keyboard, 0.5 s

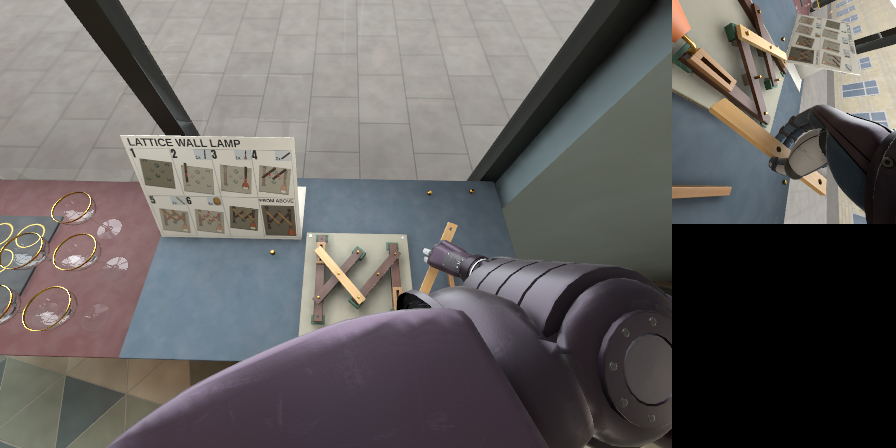R 248 625 225, 24 87 44, -90 3 43, 19, tips 13 24 104, 20 56 105, 5 56 105, -8 34 51, -18 34 46. Base. Head -22 63. Camera 749, 0 89 46, 100 0 0

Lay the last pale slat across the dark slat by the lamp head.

> a59 s5 k8 q24 l2 x15
